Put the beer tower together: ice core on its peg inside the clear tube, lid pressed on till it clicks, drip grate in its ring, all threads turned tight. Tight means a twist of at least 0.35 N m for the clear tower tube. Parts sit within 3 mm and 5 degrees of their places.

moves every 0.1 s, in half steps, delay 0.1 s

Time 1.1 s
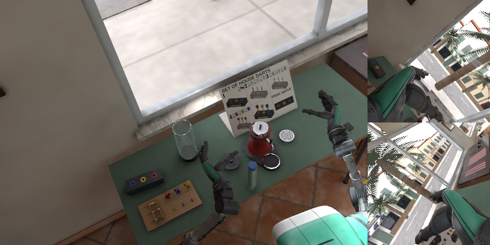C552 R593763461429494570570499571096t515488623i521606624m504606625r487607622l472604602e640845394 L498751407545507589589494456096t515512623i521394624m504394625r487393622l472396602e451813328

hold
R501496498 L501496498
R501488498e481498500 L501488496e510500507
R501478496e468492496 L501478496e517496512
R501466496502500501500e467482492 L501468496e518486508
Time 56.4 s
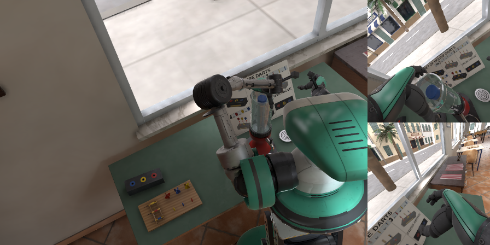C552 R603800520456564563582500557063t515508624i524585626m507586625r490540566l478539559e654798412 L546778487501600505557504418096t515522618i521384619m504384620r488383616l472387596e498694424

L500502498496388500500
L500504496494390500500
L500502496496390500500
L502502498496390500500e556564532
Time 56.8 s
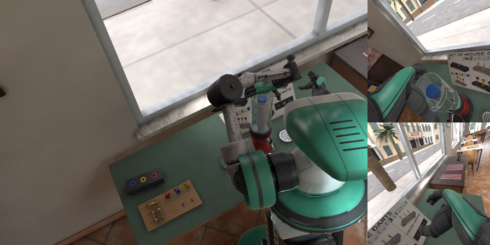C552 R604800520456564563582500557063t515508624i524585626m507586625r490540566l478539559e654798412 L547778487498600504599503485096t515522618i521384619m504384620r488383616l472387596e510706434

L500502498496390500500e544576531
L498504498496398500500e545550517
L498504498496420500500e554506500
L502500498498446500500e559474486
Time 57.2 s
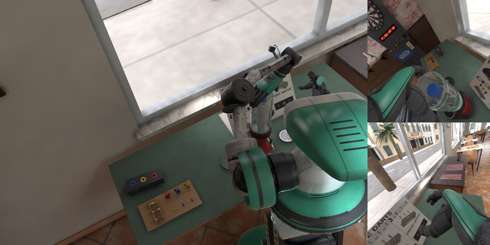C552 R604800520456564563582500557063t515508624i524585626m507586625r490540566l478539559e654798412 L547779487495600501582503557096t515522618i521384619m504384620r488383616l472387596e521715438

L502498498500468500500e547474487
L502496498500484500500
hold
Le504498498
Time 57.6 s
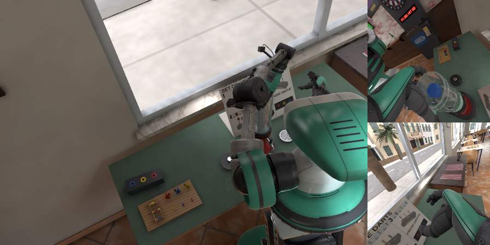C552 R604800520456564563582500557063t515508624i524585626m507586625r490540566l478539559e654797412 L547778487495600500568504574096t515522618i521384619m504384620r488383616l472387596e527712436

hold
hold
L494498502502500494500t500497501i500504502m500503502r500504502l500502502
L488498503503500490500t500495502m500502501r500507504l500506505
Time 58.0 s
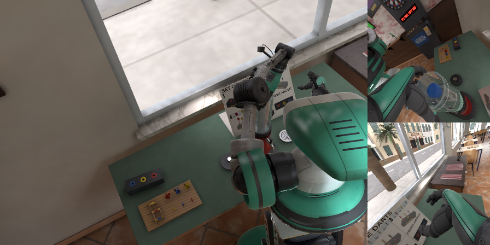C552 R604800520456564563582500557063t515508624i524585626m507586625r490540566l478539559e654798412 L547779487496600500568503573096t515522618i521385619m504384620r488383616l472387596e526711436

L490498503501500492500t500481505i500510503m500506501
Lt500497502i500504502m500505502l500503502
Lm500504503r500505502l500505503
Lt500506499r500505502l500505503
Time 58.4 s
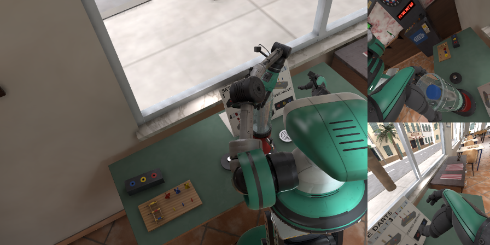C552 R603800520456564563582500557063t515508624i524585626m507586625r490540566l478539559e654798412 L545778488500600500568500573096t515512622i521392622m504390622r488390620l472393600e524710436

L500498498t500499501i500501501m500504502r500505501
Lt500497502i500502502m500505501r500505500
Lt500496502i500503502m500505501r500505500
Lt500496502i500505502m500504501r500505500
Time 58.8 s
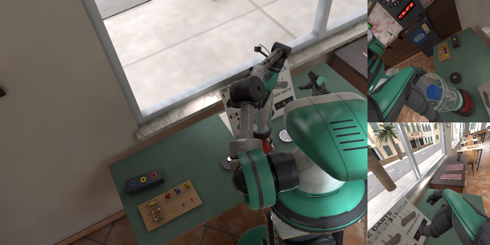C552 R604800520456564563582500557063t515508624i524585626m507586625r490540566l478539559e654798412 L545778488500600500568500573096t515514622i521392623m504395625r488397621l472397603e524710436

Lt500498501i500501501m500506501r500505500l500496498
Lt501500500m500505500r500505500
Lm500504500r500505500
Lt500495502i500503502m500500499r500499500l500501500
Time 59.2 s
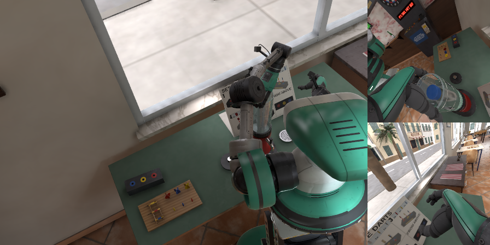C552 R604800520456564563582500557063t515508624i524585626m507586625r490540566l478539559e654798412 L545778487500600500568500573096t515514622i521393624m504401625r488405621l472394601e524710436

Lt500475505i500513504m500504500l500502501
Lt501456504i500522505m500510500
L500502500t502446500i499526504m500515500
L498502498500502500500t501449500i499528505l500499500
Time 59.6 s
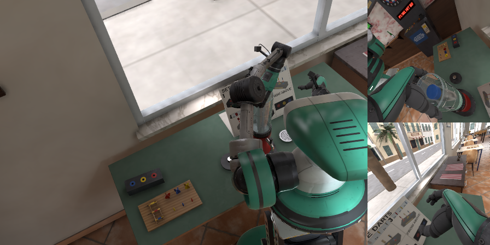C552 R604800520456564563582500557063t515508624i524585626m507586625r490540566l478539559e654798412 L546778488500600501568499573095t515507624i522395624m504400625r488402621l472396602e524710436

L496506498500514500500t501452499m501517500e488502501
L496508498500534500500l500501500e478502503
L496508496500566500500i499529505l500502501e462498504
L496508498500594500500e438494498
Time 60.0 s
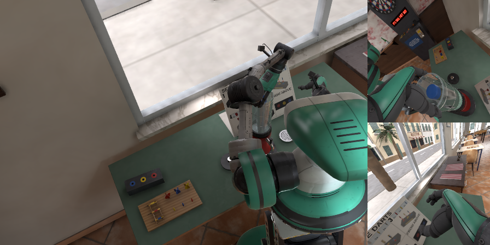C552 R604800520456564563582500557063t515508624i524585626m507586625r490540566l478539559e654798412 L546778488500600500584500554095t515507624i522395624m504400625r488402621l472396602e520710436

L496506500502608500500l500499499e434480492
L496506500502610500500
L496506498502610498500
L494506500502610498500
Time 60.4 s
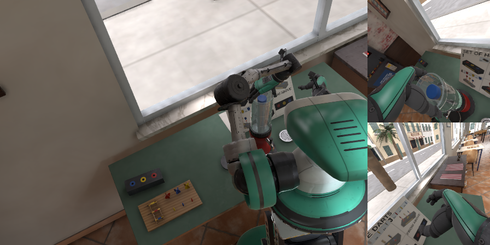C552 R604800520456564563582500557063t515508624i524585626m507586625r490540566l478539559e654798412 L546778488500600500598500479094t516507624i522395624m504400625r488402621l472396601e507704433

L494504500502610500500e410490472
L494504502502610500500
L492504501502610500500
L492504501502610500500e405506456
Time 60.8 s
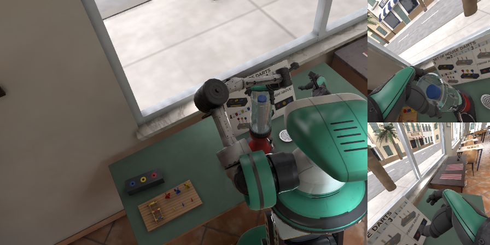C552 R604800520456564563582500557063t515508624i524585626m507586625r490540566l478539559e654798412 L546779487500600500553500415094t516507624i522395625m504400625r488402621l472395601e488703426

L492504503502610500500e411514454
L492502503502608500500e417522454
L492502503502600500500e430530461
L492502503502592500500t499453499i497528504m501517500e448534473
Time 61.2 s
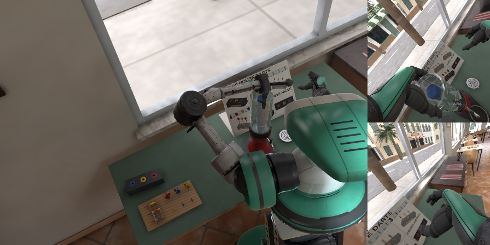C552 R604800520456564563582500557063t515508624i524585626m507586625r490540566l478539559e654798412 L546779487499600499478499402094t517507624i522395624m504400625r488402621l472395601e472706418

L494502506502586498500e457540481
L494502506502582498500
L492502505502578498500e474568502
L494502506502582498500t497454499i498526504m501518500e481596513
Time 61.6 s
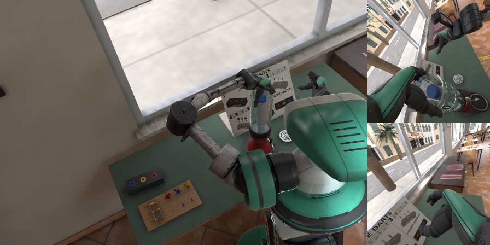C552 R604800520456564563582500557063t515508624i524585626m507586625r490540566l478539559e654798412 L546779487499600500427499432093t517506625i522396625m504400625r488402621l472395601e466716416

L492504505502590498500e498604524
L492504505500596498500e522582535
L494504506500604498500e549554549
L496506506500608498500
